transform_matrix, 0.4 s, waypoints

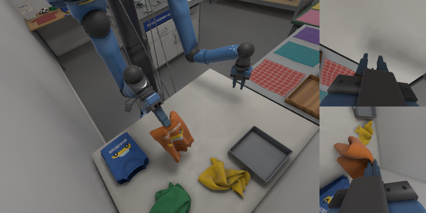R 502 -232 281, 75 0 -66, 66 0 75, 5. L 499 281 102, 8 0 -100, -94 -34 -8, 30. Base. Camera 790 -385 796, -56 28 -78, 61 78 -16
right matrix: -0.005 0.659 0.752 0.502 1.000 0.003 0.004 -0.232 0.001 0.752 -0.659 0.281; gripper: 0.005
left matrix: 0.340 -0.937 0.083 0.499 -0.940 -0.341 0.003 0.281 0.025 -0.079 -0.997 0.102; gripper: 0.030
base: 0.000 0.000 0.000

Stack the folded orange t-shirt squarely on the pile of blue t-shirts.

right matrix: 0.002 0.646 0.764 0.471 1.000 0.000 -0.003 -0.390 -0.002 0.764 -0.646 0.295; gripper: 0.006
